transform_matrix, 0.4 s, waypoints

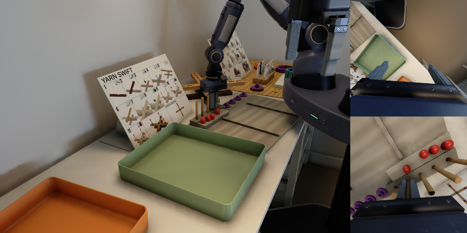R 416 -300 57, 0 1 -100, 97 25 0, 10. L 419 325 404, 0 0 -100, 0 100 0, 110. Base. Camera 749 803 540, -13 -90 -42, -99 16 -3
right matrix: -0.252 0.968 -0.002 0.416 0.968 0.252 0.009 -0.300 0.009 0.000 -1.000 0.057; gripper: 0.010
left matrix: -1.000 0.000 -0.002 0.419 0.000 1.000 -0.001 0.325 0.002 -0.001 -1.000 0.404; gripper: 0.110
base: 0.000 0.000 0.000

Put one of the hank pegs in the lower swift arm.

right matrix: -0.253 0.967 -0.001 0.417 0.967 0.253 0.008 -0.303 0.008 0.001 -1.000 0.114; gripper: 0.000
